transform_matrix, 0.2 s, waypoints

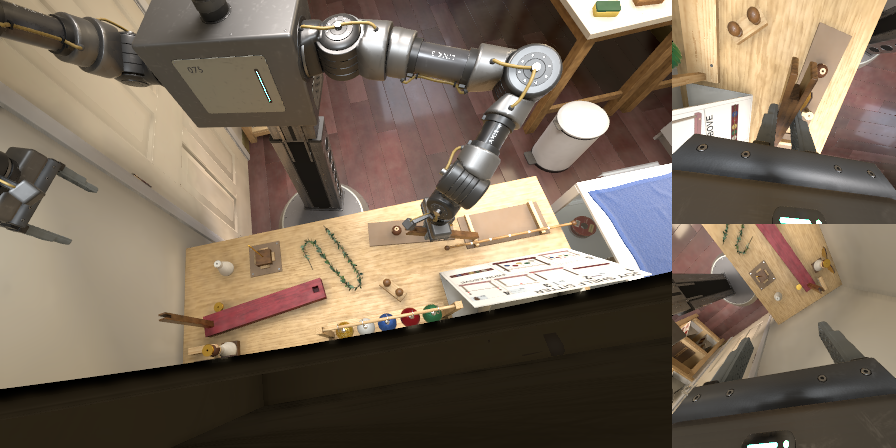R 499 -180 655, 0 0 -100, 99 -12 0, 92. L 344 487 209, 2 -9 -100, -97 -23 0, 19. Base. Camera 682 372 1104, -36 -16 -92, -9 99 -14
right matrix: 0.115 0.993 -0.002 0.499 0.993 -0.115 0.004 -0.180 0.003 -0.002 -1.000 0.655; gripper: 0.092
left matrix: 0.225 -0.974 0.023 0.344 -0.970 -0.226 -0.093 0.487 0.096 -0.001 -0.995 0.209; gripper: 0.019
base: 0.000 0.000 0.000

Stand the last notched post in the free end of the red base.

right matrix: 0.115 0.993 -0.002 0.499 0.993 -0.115 0.004 -0.180 0.004 -0.002 -1.000 0.655
left matrix: 0.236 -0.970 0.059 0.370 -0.941 -0.243 -0.236 0.435 0.243 0.000 -0.970 0.227; gripper: 0.000
